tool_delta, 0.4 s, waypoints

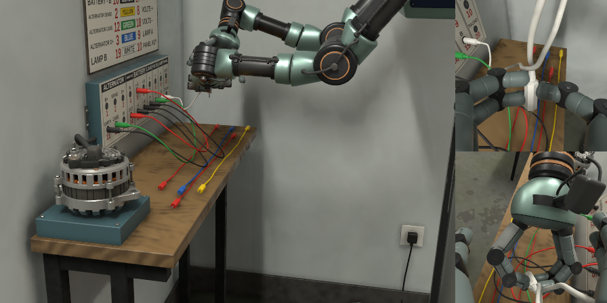R -26 236 1523, -18 60 -78, -93 -36 -6, 126, tips 0 -75 145, 12 73 146, -12 74 146. L -48 296 1578, 1 42 91, 100 2 -2, 5, tips 0 12 128, 12 -9 130, -12 -11 130. Base. Camera 501, 0 30 95, 100 -1 0

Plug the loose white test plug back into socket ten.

R489493490505487502500i500500500m500500501 L498502499499498501495t500489494i500509495m500511495
